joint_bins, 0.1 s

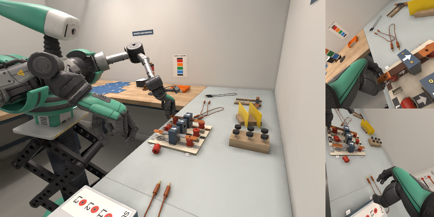R joints 122 93 -99 123 90 -66 12, 459 -326 991, -1 0 -100, 94 34 -1, 38, tips 15 20 124, 23 73 126, 6 74 125, -10 40 66, -21 39 60. L joints 115 25 -118 97 77 -95 140, 532 147 854, 0 -1 -100, -34 -94 1, 16, tips 15 -31 124, 23 -62 125, 6 -62 125, -10 -42 56, -22 -41 51. Torso joints 201. Base. Camera 652 -686 1216, -17 92 -36, 99 16 -6

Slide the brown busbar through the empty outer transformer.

128 128 128 128 128 128 128 102 128 128 128 128 128 128 128 128 128 128 128 128 128 128 128 127 125 129 123 128 128 126 2 128 128 128 128 128 128 128 128 128 128 127 127 128 128 128 128 128 128 128
